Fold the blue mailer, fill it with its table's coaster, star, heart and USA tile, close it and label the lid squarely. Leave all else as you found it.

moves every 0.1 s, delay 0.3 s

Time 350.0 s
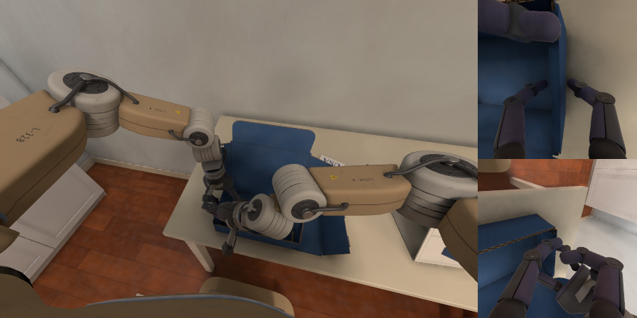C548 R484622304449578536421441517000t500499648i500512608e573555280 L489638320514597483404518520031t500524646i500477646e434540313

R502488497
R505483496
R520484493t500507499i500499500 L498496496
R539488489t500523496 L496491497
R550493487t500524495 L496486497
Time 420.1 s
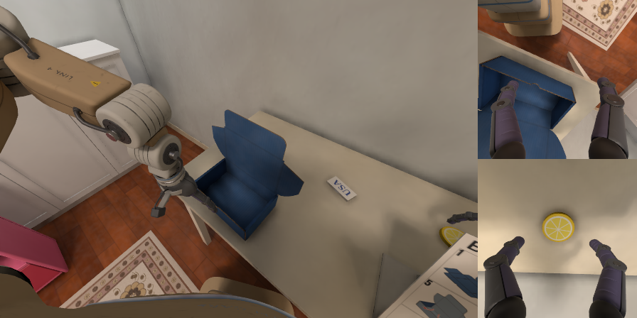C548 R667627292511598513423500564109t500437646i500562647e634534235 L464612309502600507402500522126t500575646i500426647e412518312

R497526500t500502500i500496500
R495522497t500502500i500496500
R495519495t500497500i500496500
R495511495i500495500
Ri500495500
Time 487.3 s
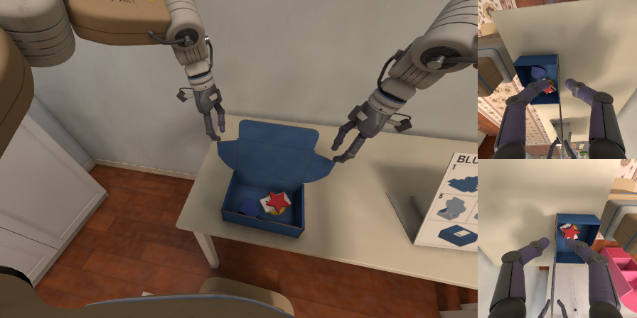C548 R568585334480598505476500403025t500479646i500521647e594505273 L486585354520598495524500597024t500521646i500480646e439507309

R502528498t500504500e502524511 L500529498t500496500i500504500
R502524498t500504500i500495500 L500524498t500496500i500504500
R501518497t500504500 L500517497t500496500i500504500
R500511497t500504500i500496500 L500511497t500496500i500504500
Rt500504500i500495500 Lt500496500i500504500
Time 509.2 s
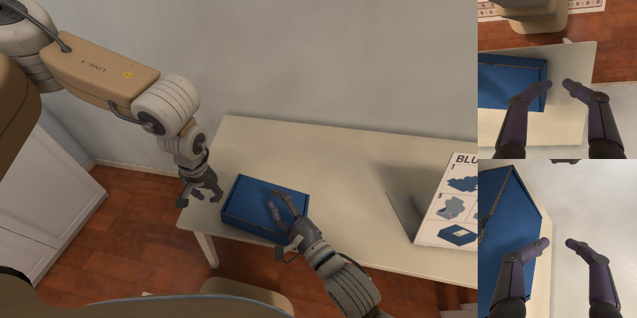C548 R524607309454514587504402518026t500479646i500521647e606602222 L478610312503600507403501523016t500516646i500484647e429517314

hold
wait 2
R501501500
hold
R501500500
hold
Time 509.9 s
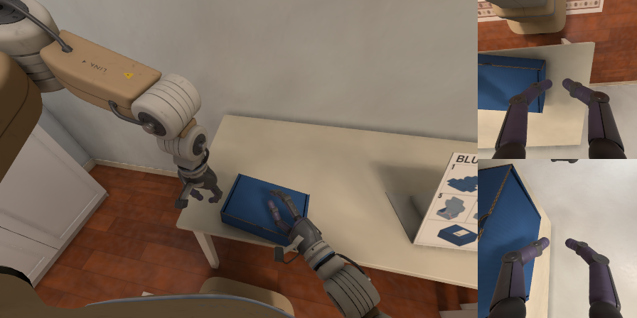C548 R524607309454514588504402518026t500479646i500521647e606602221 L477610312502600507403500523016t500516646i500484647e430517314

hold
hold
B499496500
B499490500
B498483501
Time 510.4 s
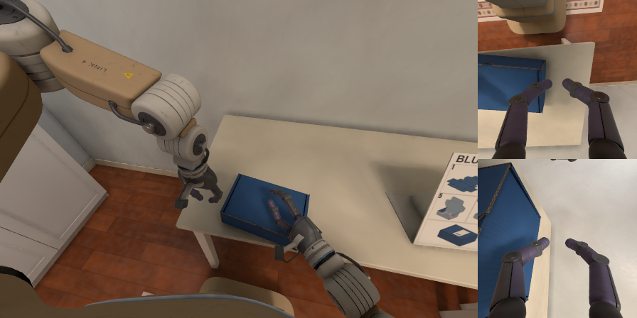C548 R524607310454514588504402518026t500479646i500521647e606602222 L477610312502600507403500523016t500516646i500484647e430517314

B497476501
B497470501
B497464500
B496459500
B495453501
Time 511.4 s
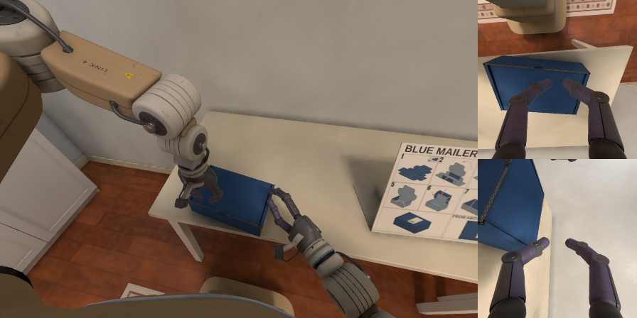C548 R524607310454514588504402518026t500479646i500521647e603602224 L477610313502600507403500523016t500516646i500484647e427518316

B493432501
B493432501
B492431502
B492429502
B492430501
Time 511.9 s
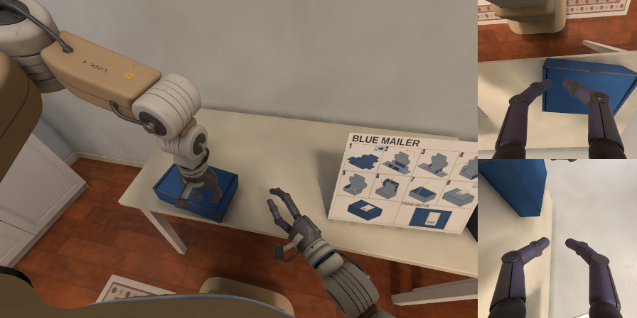C548 R524607310454514588504402518026t500479646i500521647e602602224 L477610313502600507403500523016t500516646i500484647e425518316

B492430501
B492433501
B493436501
B493437502
B494442502
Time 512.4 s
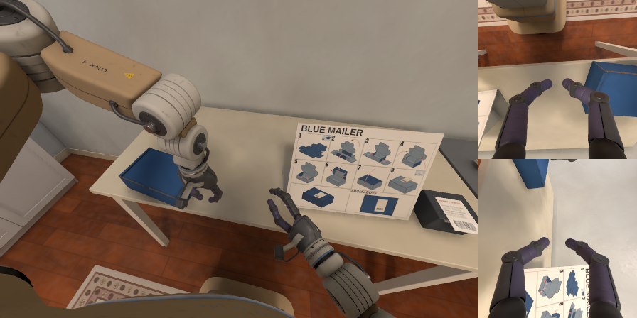C548 R524607310454514588504402518026t500479646i500521647e602602224 L477610313502600507403500523016t500516646i500484647e425518316

B494444501
B494450501
B494453501
B496459501
B497465501
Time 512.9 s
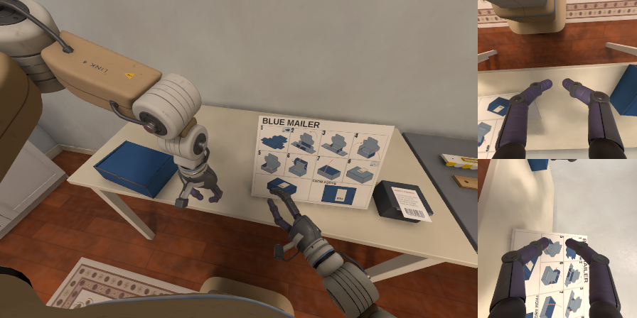C547 R525607311454514587504402518026t500479646i500521647e605602225 L478610313502600507403501523016t500516646i500484647e429518317

B497471501
B497477500
B498483500
B499490500
hold
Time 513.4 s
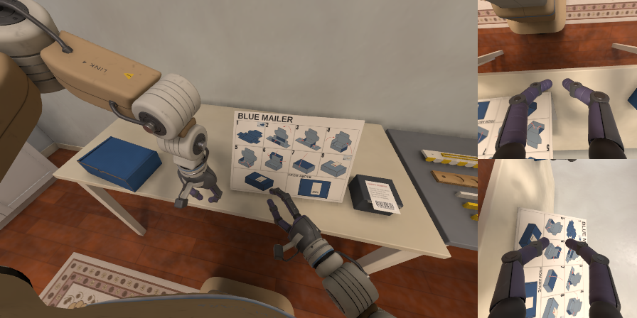C548 R524607311454514587504402518026t500479646i500521647e604602223 L477610313502600507403500523016t500516646i500484647e427518315

hold
hold
hold
hold
R521502497
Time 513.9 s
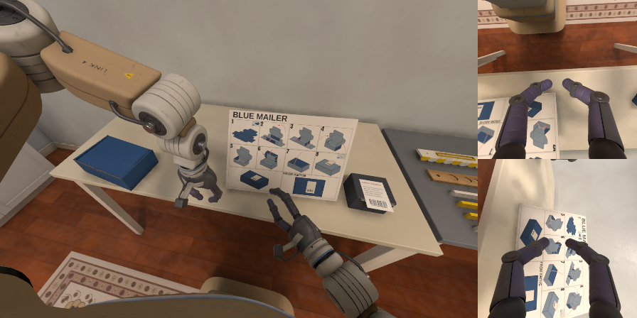C548 R524607310454514587504402518026t500479646i500521647e606602223 L477610313502600507403500523016t500516646i500484647e429518315

R541502495
R550503494501500500500
R551503493
R550503494501500500500
R549503494
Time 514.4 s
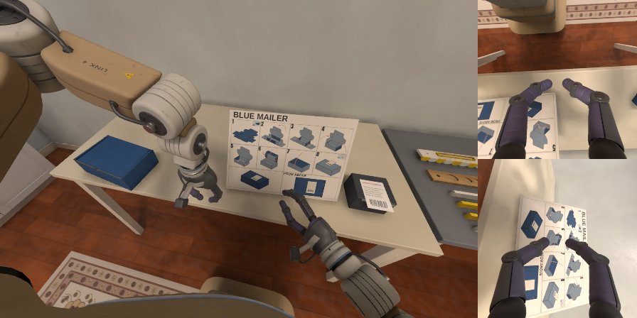C548 R535607309454514588504402518026t500479646i500521647e613597220 L477610313502600507403500523016t500516646i500484647e429518315

R549503495
R548504494501500499500
R549505494
R548506495501500500500
R548506495
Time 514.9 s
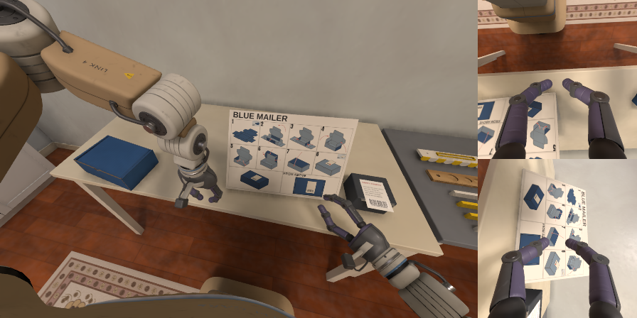C548 R563608307454513588504401517026t500479646i500521647e631578212 L477610313502600507403500523016t500516646i500484647e429518315

R548507495501501500500
R549508494
R549509494501501499500
R548508495
R547508495501500500500
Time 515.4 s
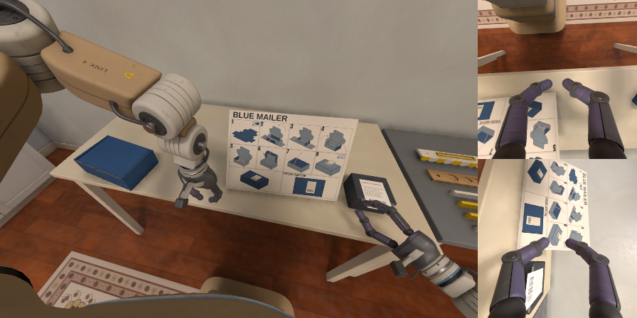C548 R589612304454512588504401516026t500479646i500521647e637564206 L477610313502600507403500523016t500516646i500484647e429518315

R548509494501500500500e500502504
R545509495
R526505497
R508502498
hold
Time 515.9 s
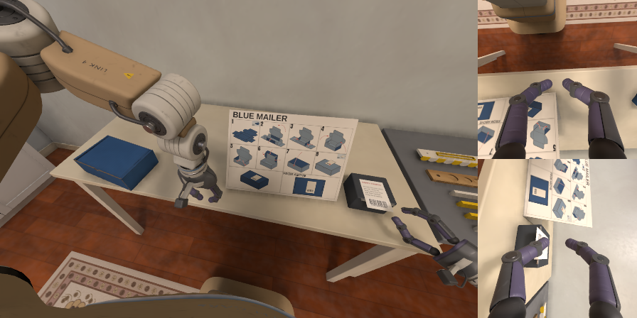C548 R616616301453511588503401514026t500479646i500521647e638562206 L477610313502600507403500523016t500516646i500484647e428518315

hold
hold
hold
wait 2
R498500501
hold
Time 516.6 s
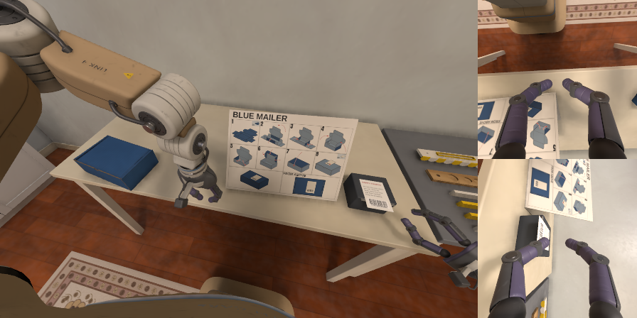C548 R620617301454511588503401514026t500479646i500521647e638563206 L477610313502600507403500523016t500516646i500484647e428518315

R498500500
hold
hold
R496516506501500499500
R493531514501499499500
R490530519
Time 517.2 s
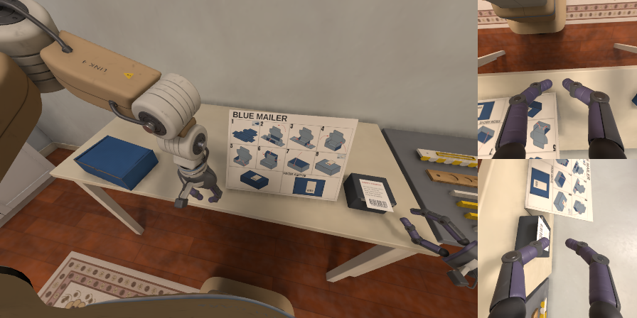C548 R620617301454511588503401514026t500479646i500521647e638563206 L477610313502600507403500523016t500516646i500484647e428518315

R489522519
R493511511
hold
hold
R499500499
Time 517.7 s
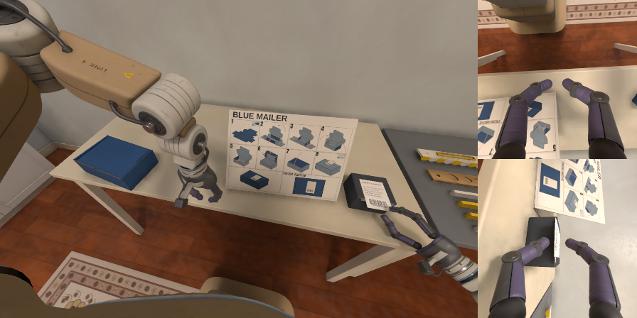C548 R616628309453510588503401513026t500479646i500521647e632576212 L477610313502600507403500523016t500516646i500484647e428518315

R498501501t500505500i500495500
R495501507
R493502512t500505500i500495500
R493501510t500505500i500495500
R496501505t500505500i500495500
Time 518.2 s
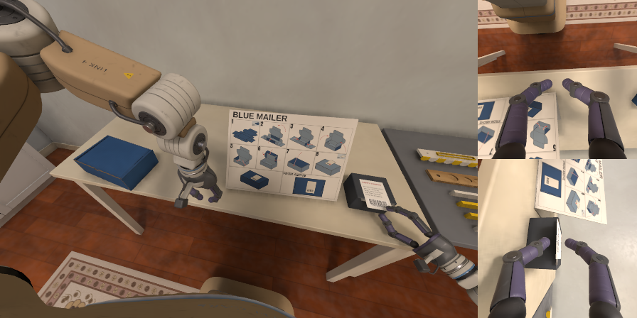C548 R616629310453511588503401513021t500481646i500519647e632577213 L477610313502600507403500523016t500516646i500484647e428518315

Rt500505500i500495500
Rt500505500i500495500
Rt500505500i500495500
Rt500505500i500495500
Rt500504500i500495500
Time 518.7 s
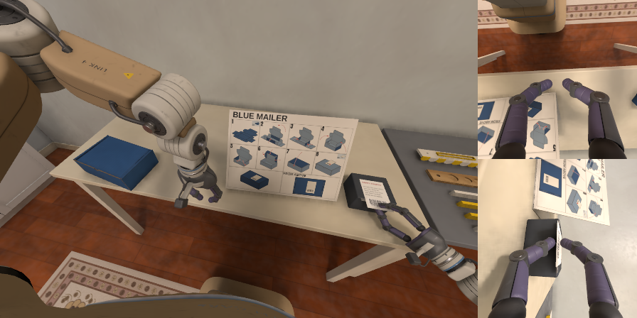C548 R614629314453510588503401513006t500489646i500512647e631578216 L477610313502600507403500523016t500516646i500484647e429518315

Rt500502499i500496498
Rt500505497i500492496
Rt500508495i500487493
Rt500508496i500488494
R499500499
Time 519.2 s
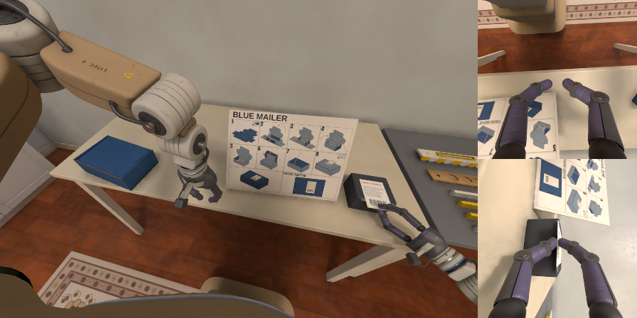C548 R614629314453511588503401513000t500493646i500508647e631578216 L477610313502600507403500523016t500516646i500484647e428518315

R499498499
R500488496
R502475493
R504462487
R501456484
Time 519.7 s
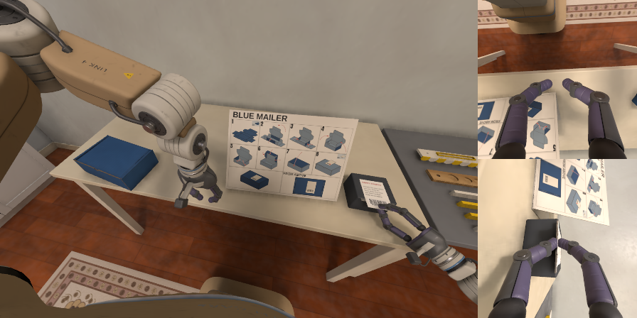C548 R614628314453510588503401513000t500494645i500507646e631578216 L477610313502600507403500523016t500516646i500484647e428518315

R483463488
R463473493
R450487498
R446496500
R444500502500500501500
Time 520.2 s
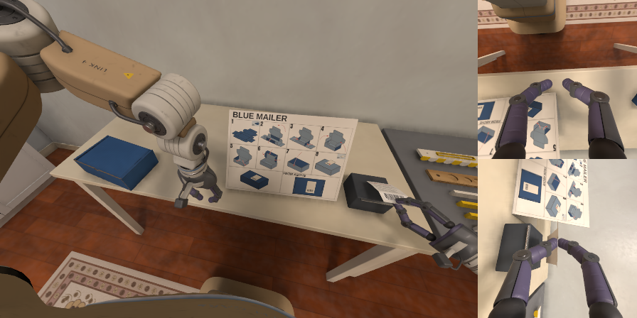C548 R610609308454511588502401514000t500494645i500506646e639561208 L477610313502600507403500523016t500516646i500484647e428518315

R444500502e495517510
R444500502499499500500
R444500502
R444500501499500500500
R444500501
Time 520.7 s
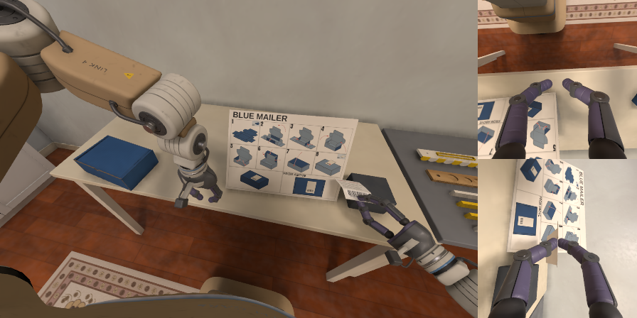C548 R582607309454511588503401514000t500494645i500506646e638565209 L477610313502600507403500523016t500516646i500484647e429518315

R444501502
R443501502
R443500502499500500500e467537519
R445500501e463534519
R444500502e457534518
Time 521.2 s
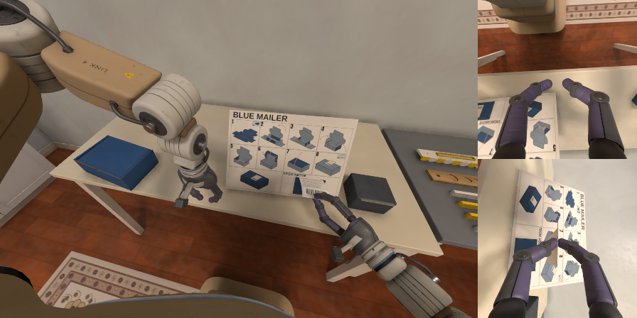C548 R552607310454512588503401515000t500494645i500506646e629582216 L477610313502600507403500523016t500516646i500484647e429518315

R449501502e456529514
R468501500
R488500499
hold
R501501499
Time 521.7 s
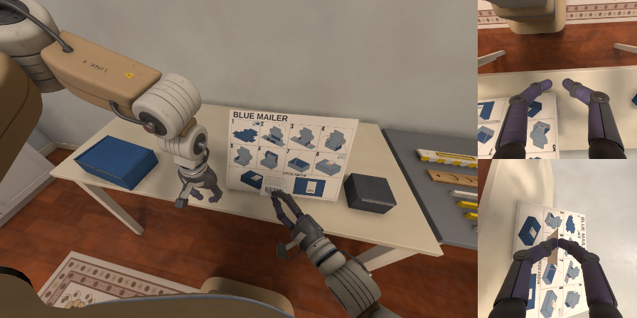C548 R524607311454512588503401516000t500494645i500506646e607601224 L477610313502600507403500523016t500516646i500484647e429518315

hold
hold
hold
hold
hold
R501501499
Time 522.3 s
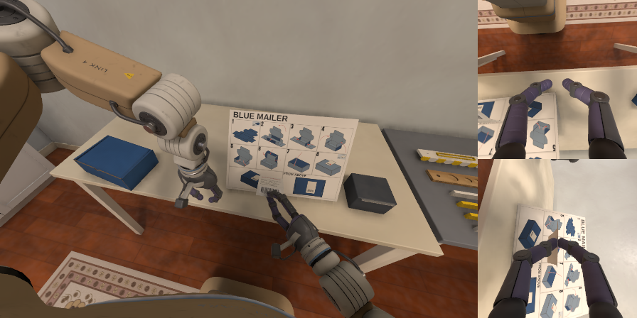C548 R523607311454513588503401516000t500494645i500506646e605602224 L477610313502600507403500523016t500516646i500484647e429518315

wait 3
B500501500
B500506499
B500512498
B499519497
B499526496
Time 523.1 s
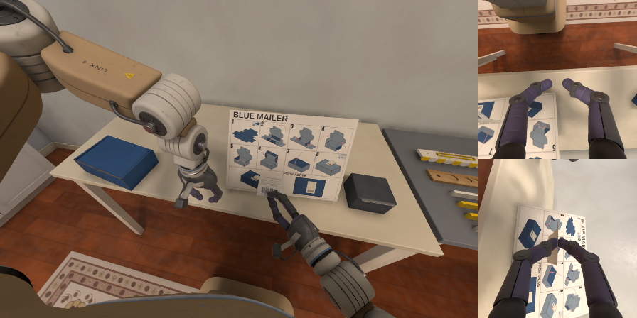C548 R523607311454513588503401516000t500494645i500506646e605602224 L477610313502600507403500523016t500516646i500484647e429518315

B499532495
B499537495
B498544494
B498549493
B499554492
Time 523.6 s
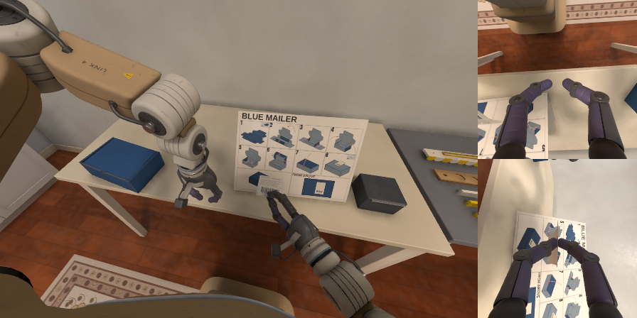C548 R523607311454513588503401516000t500494645i500506646e605602224 L477610313502600507403500523016t500516646i500484647e429518315

B499559492
B498563491
R499500498500500500500 B498566490
B498567490
B498570490
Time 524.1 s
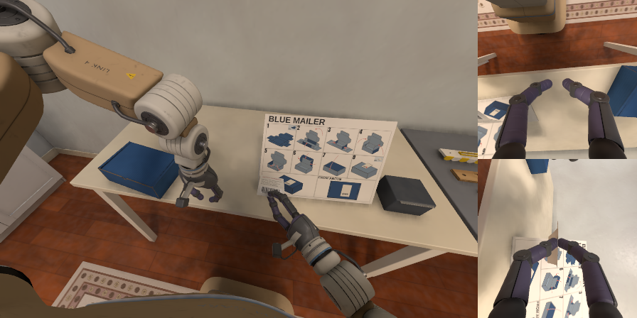C548 R524607312454513588503401516000t500494645i500506646e605602225 L478610313502600507403500523016t500516646i500484647e430518315

B498573490
R499501500 B498574489
B498572489
B498574489
B498572490
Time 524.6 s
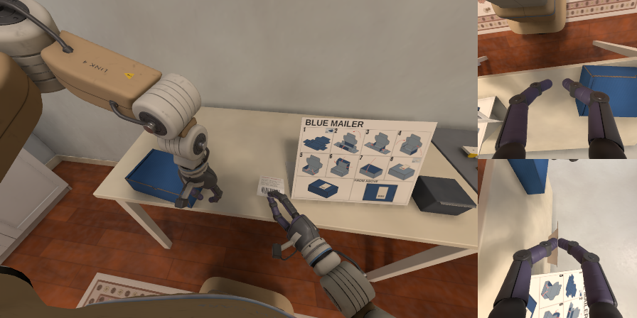C548 R523607311454513588504401516000t500494645i500506646e605602224 L477610313502600507403500523016t500516646i500484647e429518315

B498571490
B498570490
B499568490
B499565490
B498560491
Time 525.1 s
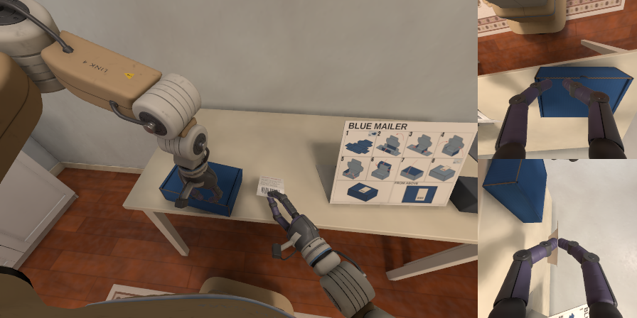C548 R523607311454513588503401516000t500494645i500506646e605602224 L477610313502600507403500523016t500516646i500484647e429518315

B498557492
B499550493
B499547493
B498541494
B499535495
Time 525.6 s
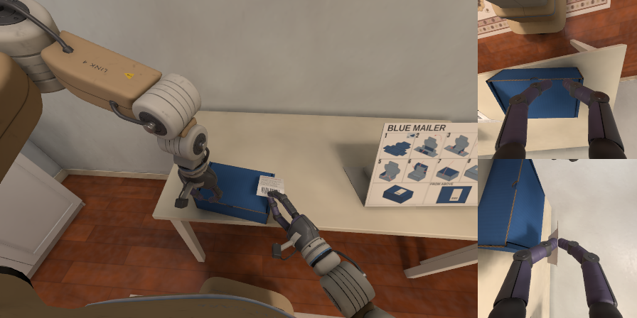C548 R524607311454513588503401516000t500494645i500506646e606602224 L477610313502600507403500523016t500516646i500484647e430518315

B499529496
B499522497
B499516498
B500509498
hold
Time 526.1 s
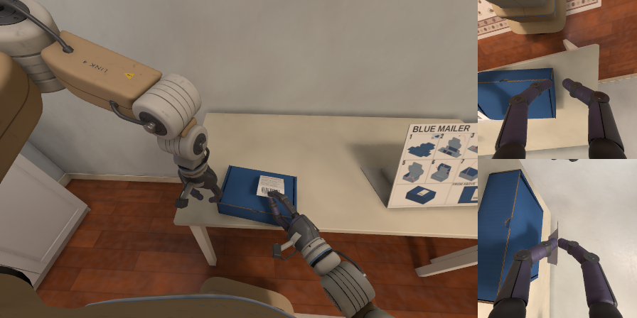C548 R524607311454513588503401516000t500494645i500506646e606602224 L477610313502600507403500523016t500516646i500484647e430518315

hold
hold
hold
hold
R497507508497499501500 L512503507503513496500
